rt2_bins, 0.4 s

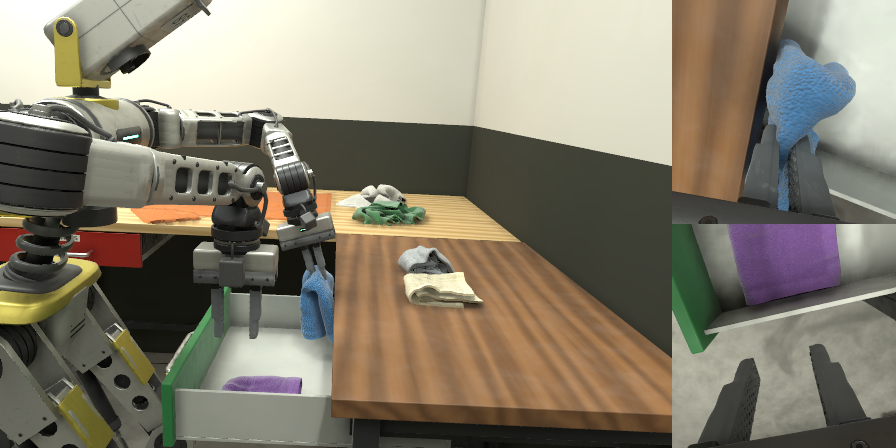R 337 -233 856, 0 0 -100, 100 -2 0, 39. L 450 109 826, 29 -1 -96, -96 2 -30, 8. Base. Camera 455 -966 1184, 2 97 -22, 100 -1 5

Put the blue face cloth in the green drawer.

0 128 128 128 128 128 128 165 129 128 107 128 105 128 243 128 128 128
